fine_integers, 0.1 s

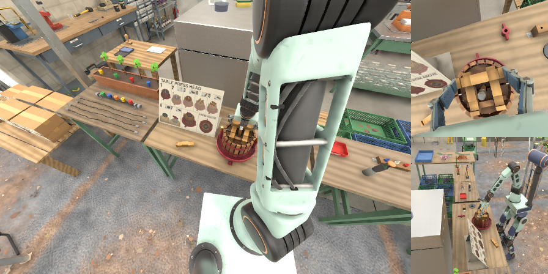R 486 13 970, 39 -9 -91, -21 -98 0, 113. Base. Camera -9 145 1540, 56 8 -82, 14 -99 0
48600,1286,96978,30143,-3229,6352,11279,0,0,0

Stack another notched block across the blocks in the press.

48599,1292,96409,30150,-3229,6345,10350,-17,-10,-2
